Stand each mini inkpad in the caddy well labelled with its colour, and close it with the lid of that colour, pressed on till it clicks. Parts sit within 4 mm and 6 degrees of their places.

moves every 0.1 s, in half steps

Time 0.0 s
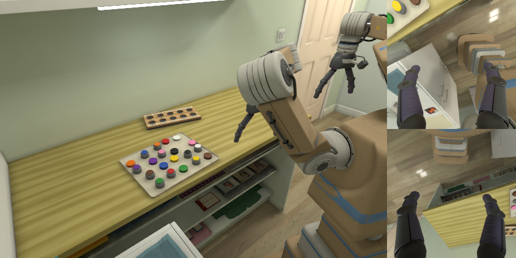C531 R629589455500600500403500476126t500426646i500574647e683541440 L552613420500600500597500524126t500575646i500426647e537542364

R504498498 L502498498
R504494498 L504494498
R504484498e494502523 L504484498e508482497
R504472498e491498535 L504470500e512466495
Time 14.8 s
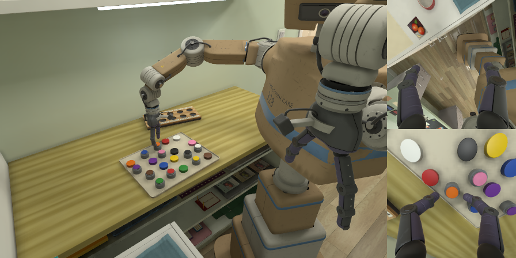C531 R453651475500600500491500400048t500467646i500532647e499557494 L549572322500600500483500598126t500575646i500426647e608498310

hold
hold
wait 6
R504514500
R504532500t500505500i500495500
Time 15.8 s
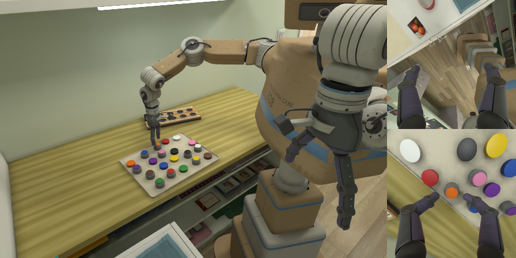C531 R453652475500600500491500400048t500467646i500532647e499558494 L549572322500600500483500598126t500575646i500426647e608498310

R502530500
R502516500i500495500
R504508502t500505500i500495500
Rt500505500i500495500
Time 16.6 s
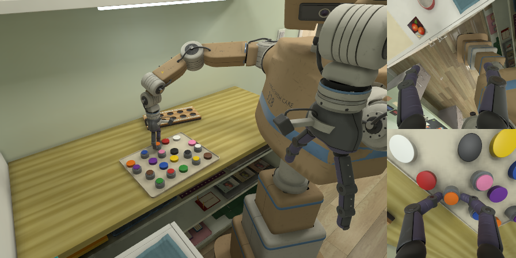C531 R453657475500600500491500400033t500474646i500524646e499561493 L549572322500600500483500598126t500575646i500426647e608498310

R505458508t500518493i500475490
R508448519i500474490
R512444545t500517494
R517450571
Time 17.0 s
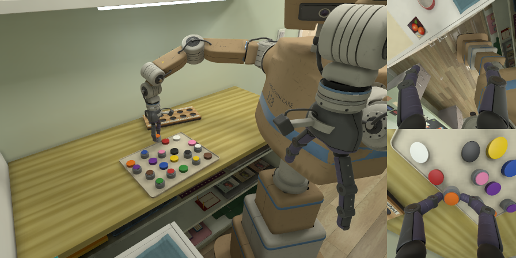C531 R454647479499600500491500400031t500476645i500524646e500555500 L549572322500600500483500598126t500575646i500426647e608498310

R521464588
R522476598
R524486600
R522492602
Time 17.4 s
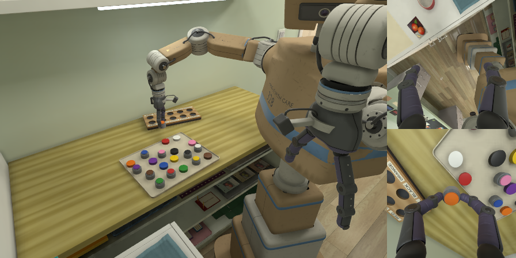C531 R458641500499600500491500400031t500476645i500524646e506551516 L549572322500600500483500598126t500575646i500426647e608498310

R522496598
R522498600
R524502600
R524508598
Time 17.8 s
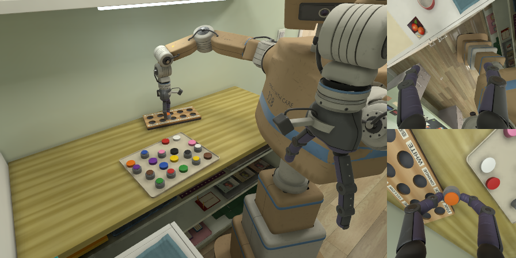C531 R463642521500600499491499400031t500476645i500524646e513551527 L549572322500600500483500598126t500575646i500426647e608498310

R519514591
R518520579
R514526557e503528510
R510528537e498528502
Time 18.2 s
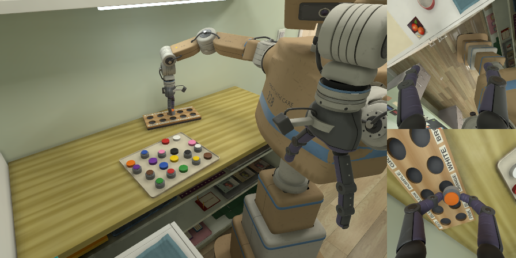C531 R466647539500600499491499400031t500476645i500524646e516556531 L549572322500600500483500598126t500575646i500426647e608497310

R508526519e496526500
R504520504e498518496
R502512500
R502504498
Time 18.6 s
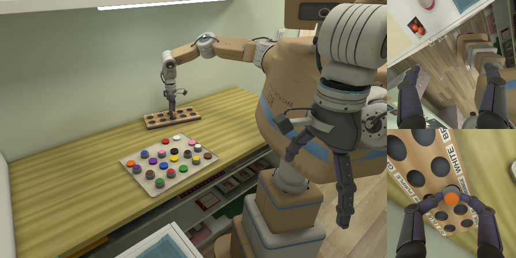C531 R467652541500600500491500400031t500476645i500524646e516560531 L549572322500600500483500598126t500575646i500426647e608497310

hold
hold
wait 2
R502496498
R502496496
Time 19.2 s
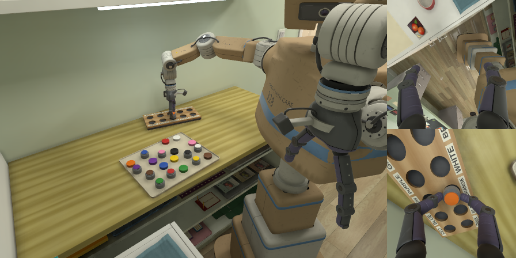C531 R467652541500600500491500400031t500476645i500524646e516560531 L549572322500600500483500598126t500575646i500426647e608497310

hold
hold
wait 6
R504500498
R504504498t500513496i500480494
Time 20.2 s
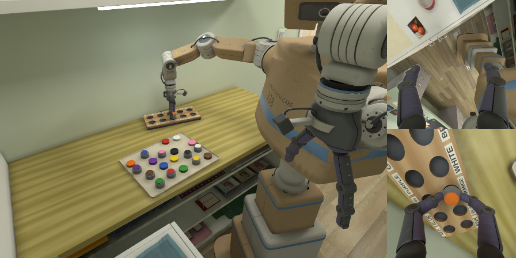C531 R467653541500600500491500400031t500476645i500524646e516560531 L549572322500600500483500598126t500575646i500426647e608497310

R502506498t500504499i500493499
R502508498t500499500i500501500
R502504500t500497500i500503500
R502500500t500496500i500504500
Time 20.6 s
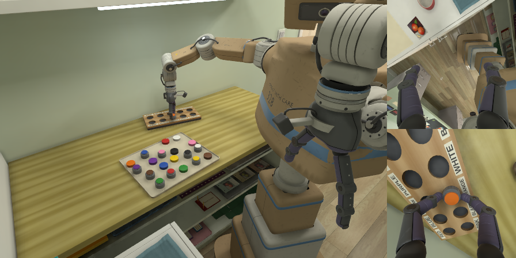C531 R466655541500600500491500400036t500473646i500527647e515561531 L549572322500600500483500598126t500575646i500426647e608497310

hold
R504498498
Rt500498500i500502500
hold
R504494498t500497500i500503500
R504486498
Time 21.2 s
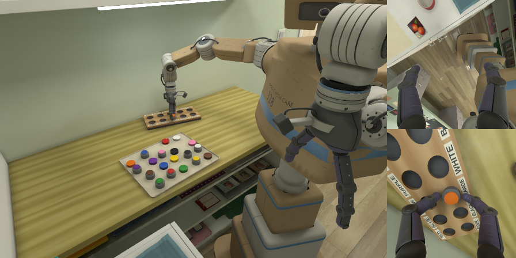C531 R467655541500600500491500400043t500470646i500530647e515561531 L549572322500600500483500598126t500575646i500426647e608497310

R504474498
R507458489
R514448477i500501500
R525450451
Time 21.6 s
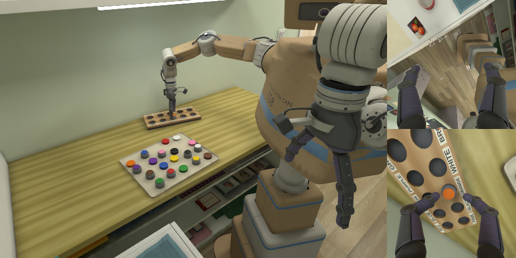C531 R468648539499600500491500400047t500468646i500531647e518557534 L549572322500600500483500598126t500575646i500426647e608497310

R537460426500498500500
R544472413
R547482407500496498500
R549490405
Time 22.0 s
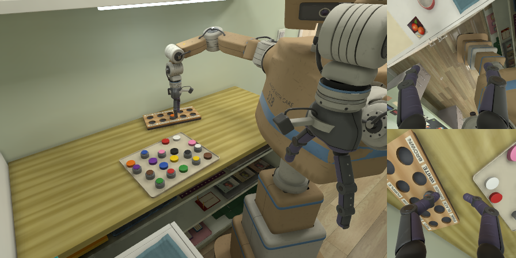C531 R475642524499600500492500400047t500468646i500532647e523554538 L549572322500600500483500598126t500575646i500426647e608497310

R549494403498498498500e491484489
R549496405498498498500e484482483
R549498403498496498500e475490474
R551500403
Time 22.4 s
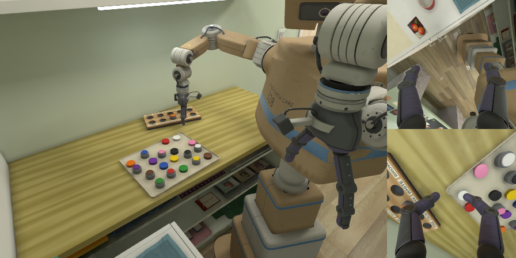C531 R486641501499600500495500400047t500468646i500532647e520551535 L549572322500600500483500598126t500575646i500426647e608497310

R549502403498498498500
R549508403498496498500
R547514407
R542522420500498498500
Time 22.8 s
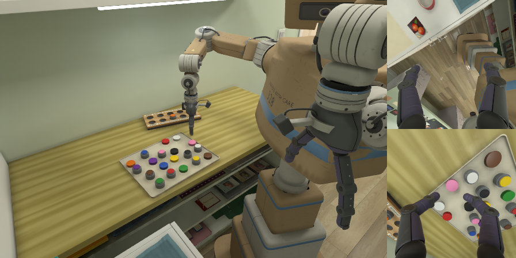C531 R494642483499600500497500400047t500468646i500532647e512552525 L549572322500600500483500598126t500575646i500426647e608497310

R534528434500498500500e464514441
R524528455498496500500e476512460
R516524474
R509516487
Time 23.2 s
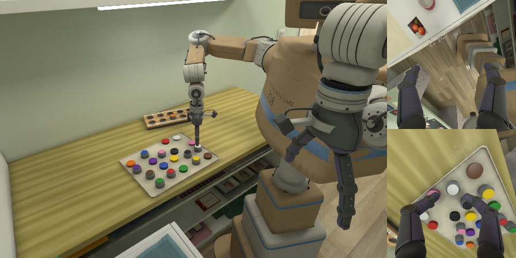C531 R501649469500600500499500400047t500468646i500532647e506555516 L549572322500600500483500598126t500575646i500426647e608497309

R504510496
R502502500
hold
hold
hold
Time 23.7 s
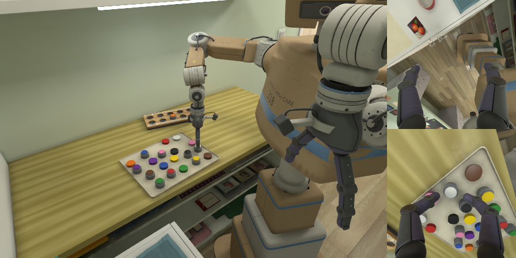C531 R501651469500600500499500400047t500468646i500532647e506556515 L549572322500600500483500598126t500575646i500426647e608497309

hold
hold
R500498504
hold
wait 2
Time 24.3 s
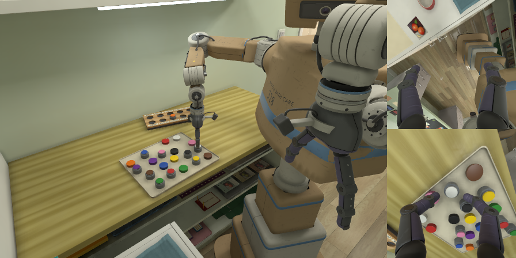C531 R501651469500600500499500400047t500468646i500532647e506556516 L549572322500600500483500598126t500575646i500426647e608497309

R502518502
R502536502t500504500i500495500
R502532502
R502518502500500500500t500504500i500495500
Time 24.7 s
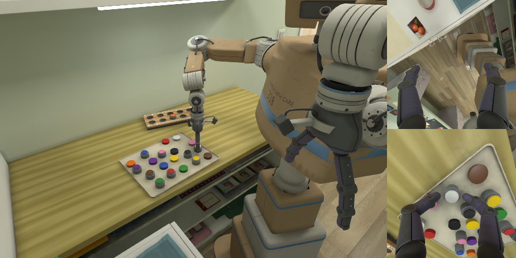C531 R501656469500600500499500400042t500471646i500529647e505560515 L549572322500600500483500598126t500575646i500426647e608497309

R500508500t500504500i500495500
Rt500504500i500495500
Rt500504500i500495500
R504496500t500502500i500496499
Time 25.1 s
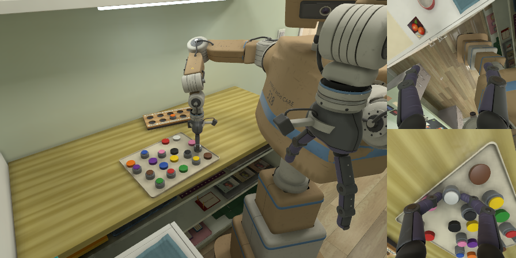C531 R501658469500600500499500400035t500474646i500525647e505561515 L549572322500600500483500598126t500575646i500426647e608497309

R502486502t500508498i500486496
R502474502t500515495i500477491
R501458508t500518494i500475490
R496446518t500519493i500475490
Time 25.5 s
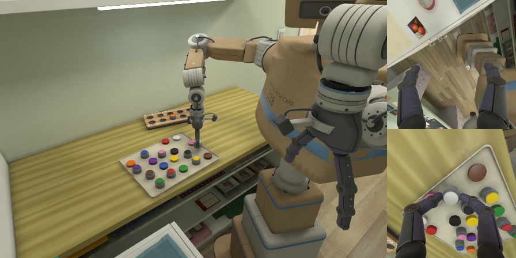C531 R500651470500600500499500400031t500475646i500523646e506558516 L549572322500600500483500598126t500575646i500426647e608497309

R490446543
R485450570t500518494
R480464588
R475476597
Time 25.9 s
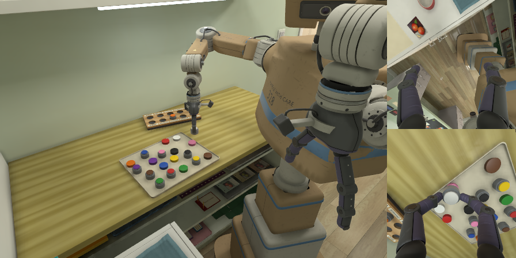C531 R497642486500600499499499400031t500475646i500523646e514552529 L549572322500600500483500598126t500575646i500426647e608497309

R475486599
R476492601
R475496599e544500538
R475498597
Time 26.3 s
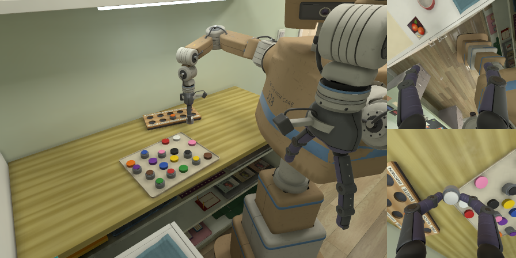C531 R491641508500600499499499400031t500475646i500523646e526553541 L549573322500600500483500598126t500575646i500426647e608497309

R475498599
R475498599
R475502597
R475506595
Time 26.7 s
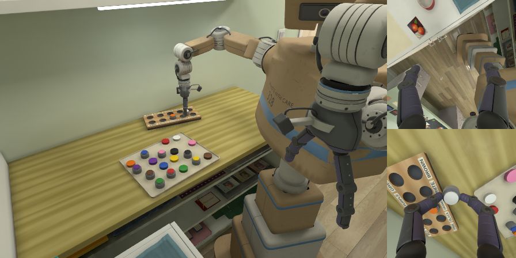C531 R485642530500600499499499400031t500475646i500523646e532554545 L549572322500600500483500598126t500575646i500426647e608498310

R476514587
R481520576
R485526556
R492530537
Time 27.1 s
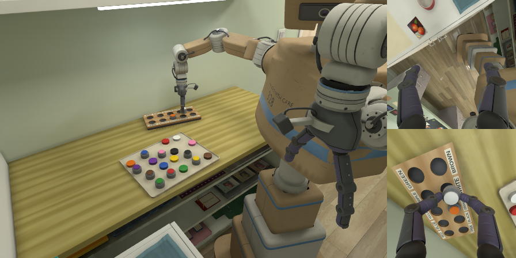C531 R481648545500600499499499400031t500475646i500523646e531557545 L549572322500600500483500598126t500575646i500426647e608498310

R496526518
R499520506
R500512498
R502506498
